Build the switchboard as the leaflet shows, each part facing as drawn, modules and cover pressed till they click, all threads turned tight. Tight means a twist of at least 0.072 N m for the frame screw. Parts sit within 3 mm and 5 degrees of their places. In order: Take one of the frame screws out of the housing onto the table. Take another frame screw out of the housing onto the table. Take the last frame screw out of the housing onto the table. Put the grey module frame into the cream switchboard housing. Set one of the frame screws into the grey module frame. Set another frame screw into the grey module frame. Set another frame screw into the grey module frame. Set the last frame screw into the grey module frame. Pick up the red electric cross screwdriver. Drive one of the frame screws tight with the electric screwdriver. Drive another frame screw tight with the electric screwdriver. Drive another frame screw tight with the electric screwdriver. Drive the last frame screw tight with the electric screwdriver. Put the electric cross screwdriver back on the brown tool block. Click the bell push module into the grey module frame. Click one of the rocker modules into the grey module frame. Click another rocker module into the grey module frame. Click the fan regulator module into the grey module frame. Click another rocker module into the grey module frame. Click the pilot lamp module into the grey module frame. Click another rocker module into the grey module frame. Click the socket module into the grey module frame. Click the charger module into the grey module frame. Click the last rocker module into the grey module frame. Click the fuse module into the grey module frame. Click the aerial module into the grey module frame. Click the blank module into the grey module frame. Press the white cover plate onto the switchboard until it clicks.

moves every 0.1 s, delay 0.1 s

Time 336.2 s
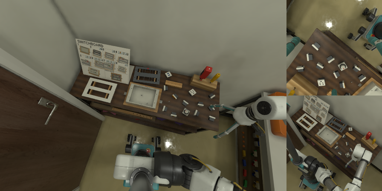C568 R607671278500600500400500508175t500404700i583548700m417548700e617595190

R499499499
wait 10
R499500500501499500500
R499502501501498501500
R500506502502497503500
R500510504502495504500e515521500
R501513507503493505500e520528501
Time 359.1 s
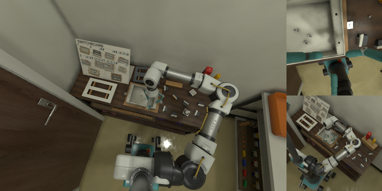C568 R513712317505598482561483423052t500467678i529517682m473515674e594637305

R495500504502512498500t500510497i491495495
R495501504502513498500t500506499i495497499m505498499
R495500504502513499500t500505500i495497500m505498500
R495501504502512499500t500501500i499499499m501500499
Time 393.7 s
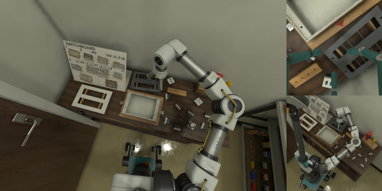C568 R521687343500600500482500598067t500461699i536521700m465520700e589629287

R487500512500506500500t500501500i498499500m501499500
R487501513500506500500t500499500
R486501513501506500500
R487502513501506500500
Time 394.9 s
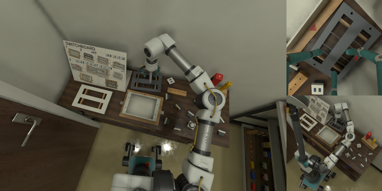C568 R509690357500600500503500600064t500462699i533519700m467519700e572630294

R490507509500505499500
R492507508500505499500
R493507506501505500500
R494507504501504500500
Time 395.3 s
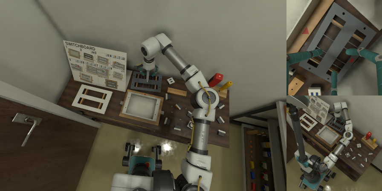C568 R506693360500600499509501600064t500462699i533519700m467519700e567631295

R496508503501503500500
R496508502
R498508501500501500500
R498506500
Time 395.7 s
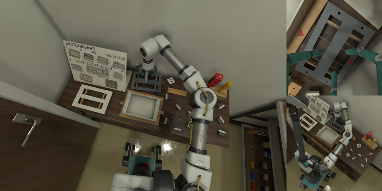C568 R505696361500600500513500599064t500462699i533519700m467519700e565632296

R499504499
hold
R499500499
hold
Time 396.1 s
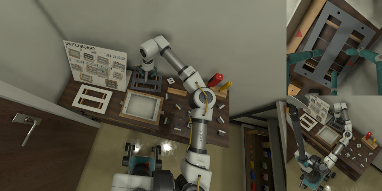C568 R504698362500600500513500599064t500462699i533519700m467519700e565633296

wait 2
R499509498
R499519498
R499524498
R500521499
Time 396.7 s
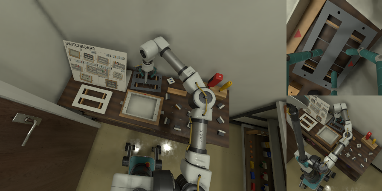C568 R504701362500600500513500599064t500462699i533519700m467519700e566635297

R499515499
R499511499
R499506499
hold
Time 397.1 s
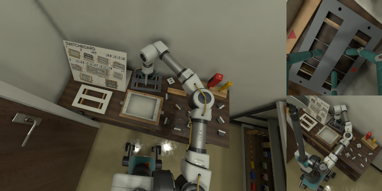C568 R505707361500600500513500599064t500462699i533519700m467519700e566638297

hold
R499499499t500502500i497498500m503499500
Rt500508500i495497500m505497500
Rt500510500
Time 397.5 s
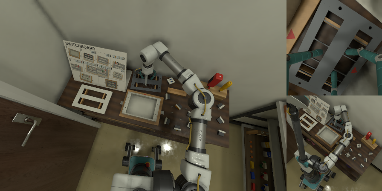C568 R505708361500600500513500599061t500463699i532519700m468518700e566639297

Rt500505500i495497500m505497500
Rt500501500i497498499m502499499
Rt500510498i485491496m515491496
Rt500521494i472484491m528484491
Rt500528491i464479487m536479487
Ri465480486
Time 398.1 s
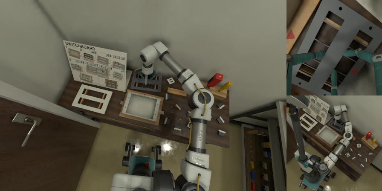C568 R504708361500600500513500599049t500470699i527516699m473516699e566639297

hold
hold
R499492499e499496499
R499485498e498491499
R498475494
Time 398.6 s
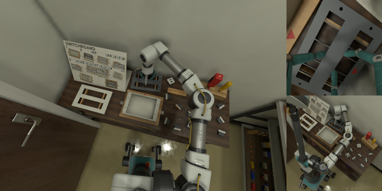C568 R504708361500600500513500599049t500471698i527516699m473516699e566638297

R497469487500501500500
R494467472500502500500
R492468458500503500500
R489473442500504500500
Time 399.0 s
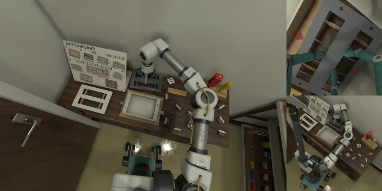C569 R504699358500600500514500599049t500471698i527517699m473516699e568633295

R487478433500504500500
R487486427499504500500
R486492426499503500500
R487499428499503500500e516496493
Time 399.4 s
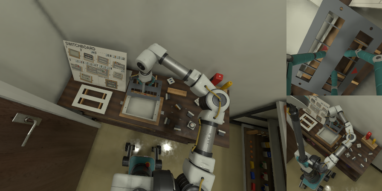C568 R500691337500600501518499598049t500471698i527517699m473516699e577628292

R487505433499504499500
R491512449
R493515467498503500500
R496512484
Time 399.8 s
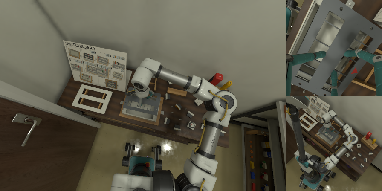C568 R496693315501600501522499598049t500471698i527517699m473516699e581627290

R498506493
Rt500525493m535480487
hold
hold
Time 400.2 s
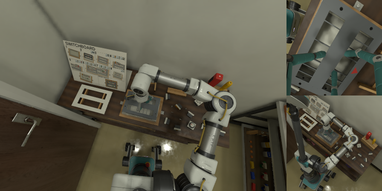C568 R496696311500600500524500597049t500471698i527517699m473516699e582628290

hold
R498503498
R497507497500500501500
R496510497
R497510498500499501500
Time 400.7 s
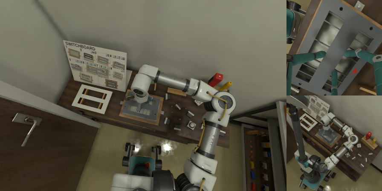C568 R495698310500600499524501597049t500471698i527516699m473516699e582629291

R499507499
R501505500
R503502501
R504503502500500499500
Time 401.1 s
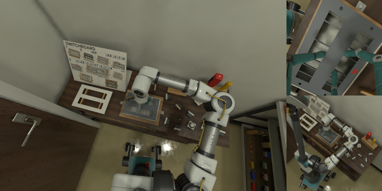C568 R495700311499600499523501597049t500471698i527516699m473516699e582631291

hold
R502502501501500498500
R500501500m535482487
R499502499502500498500
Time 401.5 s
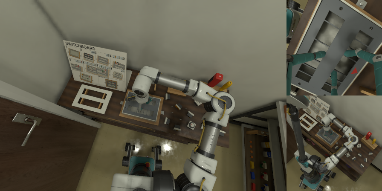C568 R496701311500600500523500597049t500471698i527516699m473515699e583631291

R498502499
Rt500519495i473485491m527486491
R498501499t500506499i491495498m509495498
Rt500499500i501500500m499500500
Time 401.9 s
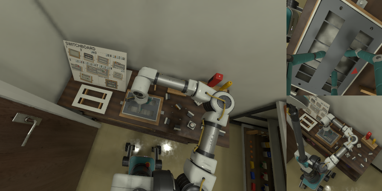C568 R496701311501600501523499597049t500471698i527516699m473516699e582631291

Rt500490502
Rt500492501i511506502m489506502
Rt500496500i505503500
Rt500495500i505503500m495503500
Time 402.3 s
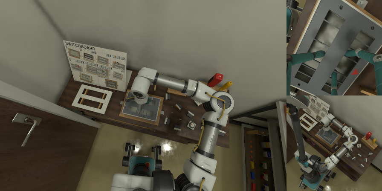C568 R496701311501600501523499597051t500469699i528516699m472516699e582631291

Rt500497500
Rt500498500i502501500m498501500
Rt500498500
hold
R499496500t500499501
R500493501499500501500
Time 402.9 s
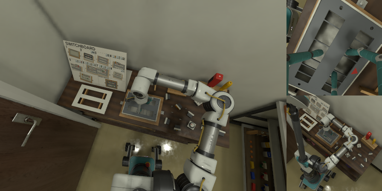C568 R496701311501600501523499597062t500463699i532519699m468519699e581631291

hold
R500496501
R499498500t500499500
hold
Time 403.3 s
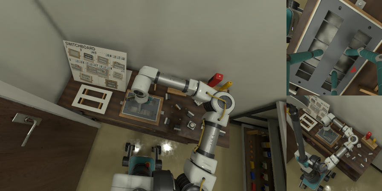C568 R496700311500600500523500597062t500463699i532519699m468519699e582631291

hold
hold
R501489499500501500500
R506479498500503500500
R523474498500507500500
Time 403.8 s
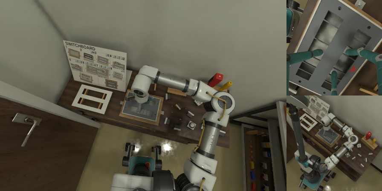C568 R496698311500600500523500597062t500462699i532519699m468519699e582630291

R543478496500510500500e540492478
R563486496500512500500e556497468
R576494494500513500500
R582501494500513500500
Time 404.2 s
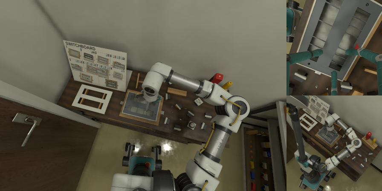C568 R511692311500600500534500594062t500462699i532519699m468519699e593627285

R584507494500513499500
R582511494499513499500e558515447
R577515494499513499500
R562517495500513499500
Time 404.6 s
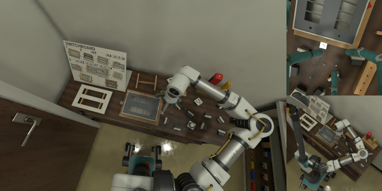C568 R539694310499600500548500588062t500462699i532519699m468519699e614632269

R544516496500511499500
R523511497500508499500
R509505499
hold
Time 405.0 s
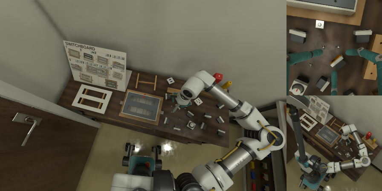C568 R554700309500600500559500581062t500462699i532519699m468519699e624636256

hold
hold
Rt500491502i508504502m492504502
Rt500472504i524514504m476514504
Rt500455502i540523502m460523502
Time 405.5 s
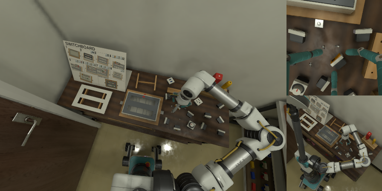C568 R554700309500600500559500581067t500460700i534520700m466520700e625636256

Rt500456498i540523498m460523498
Rt500472496i526515496m474515496
hold
hold
